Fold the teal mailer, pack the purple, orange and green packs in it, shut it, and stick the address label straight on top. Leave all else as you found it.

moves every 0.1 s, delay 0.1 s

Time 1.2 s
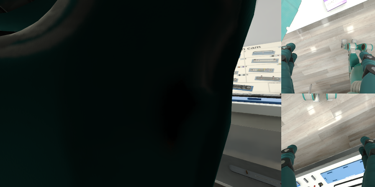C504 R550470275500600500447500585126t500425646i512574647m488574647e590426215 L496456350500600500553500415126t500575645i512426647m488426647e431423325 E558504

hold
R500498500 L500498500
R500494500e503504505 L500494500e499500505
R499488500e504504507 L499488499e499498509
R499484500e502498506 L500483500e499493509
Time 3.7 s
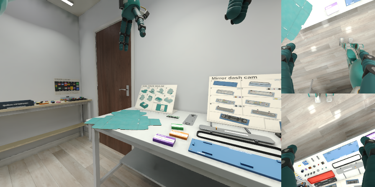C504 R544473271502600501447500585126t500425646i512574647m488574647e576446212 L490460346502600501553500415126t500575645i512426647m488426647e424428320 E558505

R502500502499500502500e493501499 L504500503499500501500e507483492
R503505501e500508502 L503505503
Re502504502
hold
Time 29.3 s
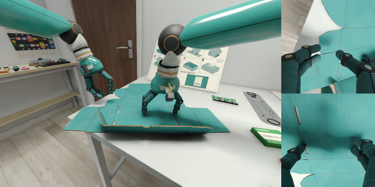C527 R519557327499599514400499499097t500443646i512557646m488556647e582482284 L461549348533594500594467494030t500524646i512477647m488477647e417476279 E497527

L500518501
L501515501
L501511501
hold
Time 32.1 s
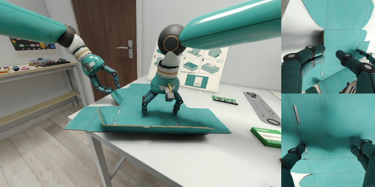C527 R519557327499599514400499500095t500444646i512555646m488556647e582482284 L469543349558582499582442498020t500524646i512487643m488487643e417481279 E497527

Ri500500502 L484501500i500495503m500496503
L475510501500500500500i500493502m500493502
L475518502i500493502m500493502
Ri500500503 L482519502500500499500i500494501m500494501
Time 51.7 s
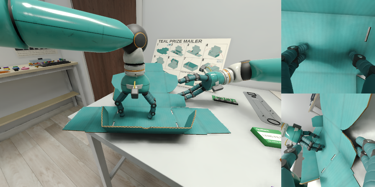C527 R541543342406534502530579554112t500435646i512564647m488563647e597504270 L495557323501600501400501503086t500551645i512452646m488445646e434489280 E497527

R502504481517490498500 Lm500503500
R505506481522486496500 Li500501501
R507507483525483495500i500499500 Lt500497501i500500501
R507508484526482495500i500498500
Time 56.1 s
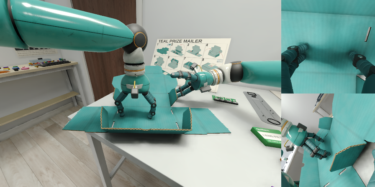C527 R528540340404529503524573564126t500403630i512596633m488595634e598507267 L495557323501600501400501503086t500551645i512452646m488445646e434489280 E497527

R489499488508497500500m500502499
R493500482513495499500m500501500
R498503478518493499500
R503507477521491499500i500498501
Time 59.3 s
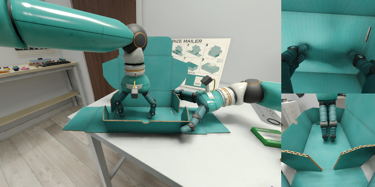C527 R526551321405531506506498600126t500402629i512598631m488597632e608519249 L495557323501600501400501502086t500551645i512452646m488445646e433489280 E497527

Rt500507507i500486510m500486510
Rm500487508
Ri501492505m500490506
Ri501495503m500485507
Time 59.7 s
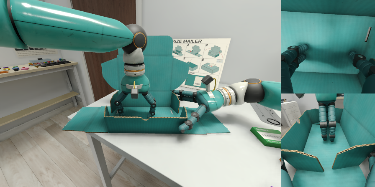C527 R527550321405530506506498600126t500406634i512593636m488586641e608519249 L495557323501600501400501502086t500552645i512452646m488446646e433489280 E497527

Rt501503502i501497502m500481508
Rt501503503i501498502
Ri500497503m500485506
Rt500504503m500488505
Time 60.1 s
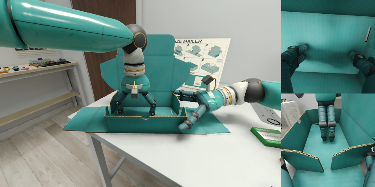C527 R527550321405531507506498600126t500406634i512589639m488579644e608519249 L495557323501600501400501502086t500552645i512452646m488446646e433489280 E497527

hold
Rt500504503i500496502m500490504
R495503499499500500500i500494503
Ri500494504
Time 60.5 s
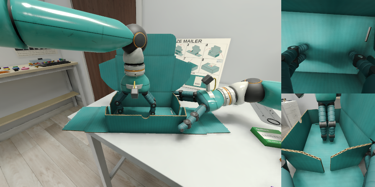C527 R527550321405531507506498600126t500407636i512587641m488577645e608519249 L495557323501600501400501502086t500552645i512452646m488446646e433489280 E497527

hold
hold
hold
hold
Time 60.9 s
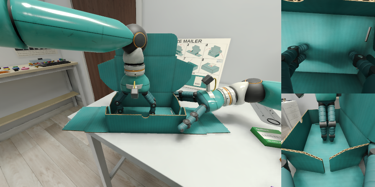C527 R527550321405531507506498600126t500407636i512585642m488575646e608519249 L495557323501600501400501502086t500552645i512452646m488446646e433489280 E497527

L498507499
L498499499
L498491499
Ri500495503m500495502 L499481500t500498500
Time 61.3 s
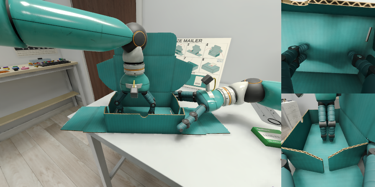C527 R526550321405531506506498600126t500408637i512584643m488573647e608519249 L494556322501600500400501502082t500549646i512452647m488447647e433488280 E497527

Ri500494504m500498501 L500465500t500502500i500498500m500502500
L500456499
L495456497
L486465496499500498500e481480500
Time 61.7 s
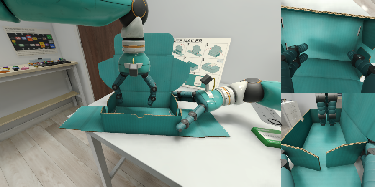C527 R526550321405531506506498600126t500408637i512581645m488571648e608519249 L494540322500600501400500502083t500550646i512451647m488449647e431482281 E497527

R500502500i500498501 L470480494499500495500
L455494491499500494500
Ri500497501 L446502489499500493500
Ri500494503 L445504489499500492500
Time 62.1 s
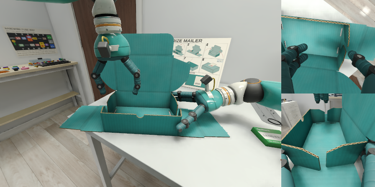C527 R526550321405531506506498600126t500408637i512581645m488571648e608519249 L479532319507600501400507502084t500551646i512450647m488449647e416477279 E497527

Ri500493504 L445504490499500492500
L445504490499500491500
L446508490499500488500
L450515491499500486500e458507460
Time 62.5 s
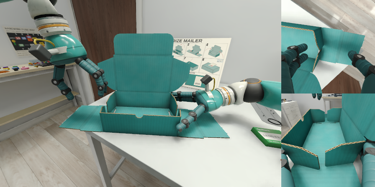C527 R526550321405531506506498600126t500408637i512579646m488570648e608519249 L455533315521598500402521502084t500551646i512450647m488449647e391479266 E497527

Ri500496502 L461521495499500484500e469511465
L472524499499500483500e479516472
Rt500503502 L482523500499500485500
L489516500500500489500
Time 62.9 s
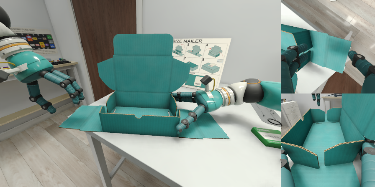C527 R526551321405531506506499600126t500408637i512578647m488570648e608519249 L440541313544590499410544502084t500551646i512450647m488449647e377484251 E497527

L495508500
hold
hold
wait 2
L501501499
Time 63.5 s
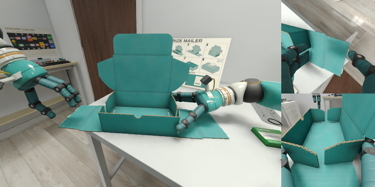C527 R526551321405531506506499600126t500409637i512578647m488570648e608519249 L438544313550587499413550502084t500551646i512450647m488449647e375488247 E497527

L501500498
hold
hold
hold
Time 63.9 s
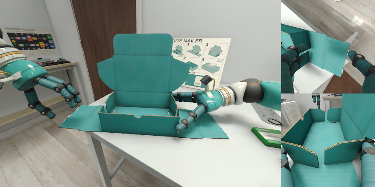C527 R526551321405531506506499600126t500409637i512578647m488570648e608519249 L439544313550587499413550502084t500551646i512450647m488449647e375487247 E497527

L499507502500501501500t500495500i500505500m500508500
L498513504500502502500m500511500
L498518505500502504500i500505500m500504500
L497521506500503505500i500505500m500505500
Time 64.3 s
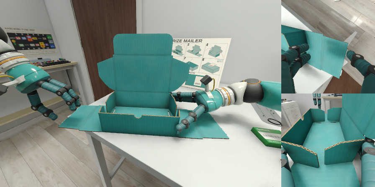C527 R526551321405531506506499600126t500409637i512578647m488570648e608519249 L438547314548588498412548503074t500547646i512454647m488457647e376489248 E497527

L497522506500503505500i500505500
L498521506500503504500t500499500i500504500
L503514503t500497500
L507507501500500499500t500496500
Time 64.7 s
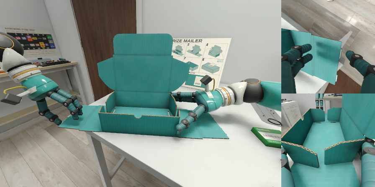C527 R526551321405531506506499600126t500409637i512578647m488570648e608519249 L437556316542591496410542507069t500546646i512459647m488460647e380492251 E497527

L509503500500500497500t500500499
L508502499500500497500t500496499i500505499m500504499
L505501500t500498500i500501500m500500499
L503500500500500499500t500495500i500503500m500503500
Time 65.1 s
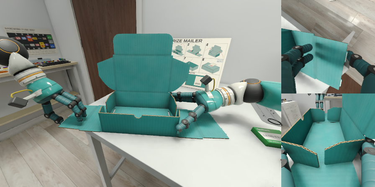C527 R526551321405531506506499600126t500409637i512578647m488570648e608519249 L441558316545589496411545507064t500543645i512462646m488462646e381494252 E497527

L501496500500500498500t500498500i500498500m500498500
L500492500500500496500t500499500
L501489500499500493500i500498500
L503488499499500491500
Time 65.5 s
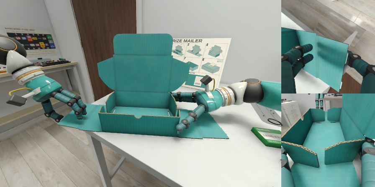C527 R526551321405531506506499600126t500409637i512578647m488570648e608519249 L441555316549587496413549507064t500541645i512461646m488461646e381494252 E497527

L509489499499500490500
L515491499499500491500
L522493499499500492500e504503502
L525493498500500494500t500498500
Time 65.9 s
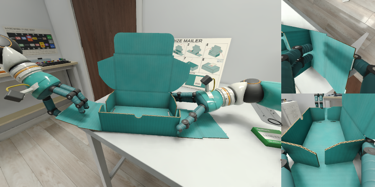C527 R526551321405531506506499600126t500409637i512578647m488570648e608519249 L446551316560580495421560506065t500542645i512460646m488460646e381496250 E497527

L525489498500500496500
L524484498
L523479498500500497500
L523477499500500496500
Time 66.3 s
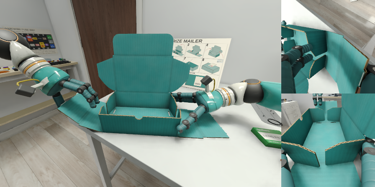C527 R526551321405531506506499600126t500408636i512578647m488570648e608519249 L456545315564576495424565506065t500542645i512460646m488460646e382496252 E497527

L523477499499500495500
L523478499499500494500
L522483498499500493500
L520487498500500492500
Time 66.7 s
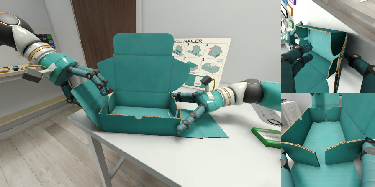C527 R526551321405531506506499600126t500408636i512578646m488570648e608519249 L466535314570571494429570505065t500542645i512460646m488460646e384495255 E497527

L517491498500500493500t500497500
L513495499500500495500
L501497500e499498500
L487496501
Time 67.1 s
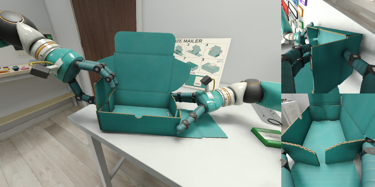C527 R526551321405531506506499600126t500408636i512578646m488570648e608519249 L473532313576565494435576505064t500541645i512460646m488460646e386497255 E497527

L471494503500500501500
L459494503500500502500
L452496505500500500500
L450502505499500497500
